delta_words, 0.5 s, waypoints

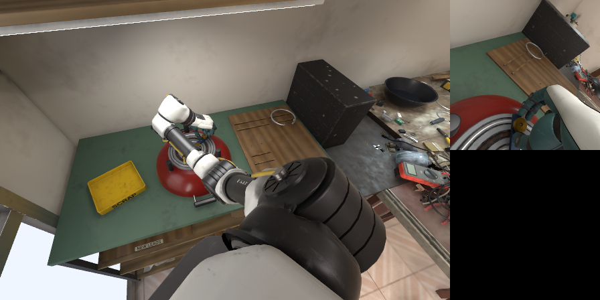R -92 599 570, 0 100 0, 89 0 47, 27, tips 15 26 125, 24 68 125, 6 68 125, -10 40 66, -21 39 59. Base. Head -51 51. Camera 732, 0 78 63, 100 0 0

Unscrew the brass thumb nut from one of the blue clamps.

R right 0 ccw 1 close 24t501514497i500492499m500492499r500500498l500500498 B500500500
